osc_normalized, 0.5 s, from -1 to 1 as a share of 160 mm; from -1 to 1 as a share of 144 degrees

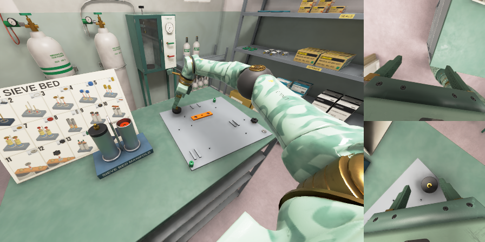R 681 -361 81, 25 29 -92, 75 -66 -1, 74. L 410 406 232, 0 0 -100, 0 -100 0, 110. Base. Head -34 40. Camera 163 -48 459, 63 -43 -65, -56 -83 0

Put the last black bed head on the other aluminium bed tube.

[0.027, -0.046, -0.029, 0.002, -0.001, 0.001, -0.34, 0.000, 0.000, 0.000, 0.000, 0.000, 0.000, -1.00, 0.000, 0.000, 0.000, 0.000, 0.000]
